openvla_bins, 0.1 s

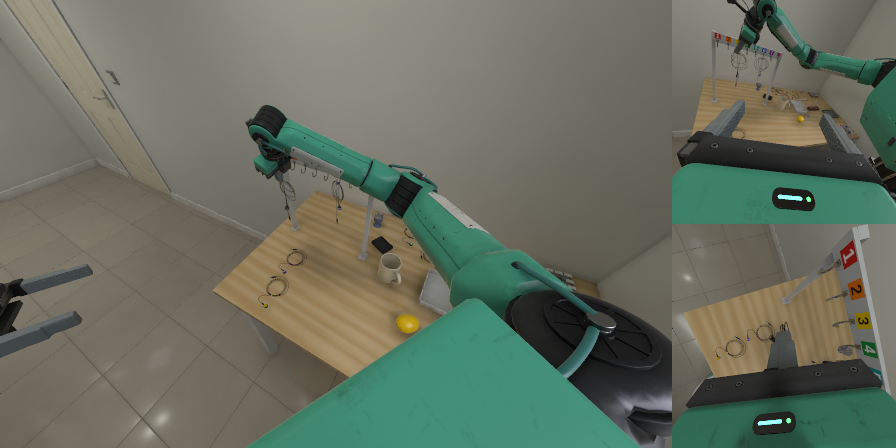R -180 -150 711, -12 35 93, 60 -72 35, 0. L -402 107 344, 79 -30 53, 61 41 -68, 110. Base. Head -29 44. Camera 782, 0 -72 -69

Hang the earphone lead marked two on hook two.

123 116 131 130 128 124 0 128 128 128 128 128 128 255 128 128 128 128 128
